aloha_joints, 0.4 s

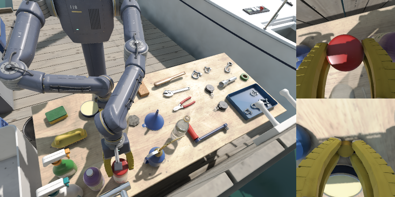R joints 81 13 -97 96 -131 99 -15, 536 34 909, 0 0 -100, 94 -34 0, 19. L joints 90 -2 -90 29 -129 84 -166, 889 56 1054, 40 4 -91, 9 -100 -1, 59. Camera 1052 40 1748, -54 24 -80, 25 96 12
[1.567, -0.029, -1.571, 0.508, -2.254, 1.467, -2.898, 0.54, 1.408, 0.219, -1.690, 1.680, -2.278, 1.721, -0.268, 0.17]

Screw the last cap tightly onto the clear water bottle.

[1.577, -0.024, -1.572, 0.517, -2.250, 1.476, -2.897, 0.44, 1.406, 0.219, -1.691, 1.679, -2.279, 1.720, -0.268, 0.09]
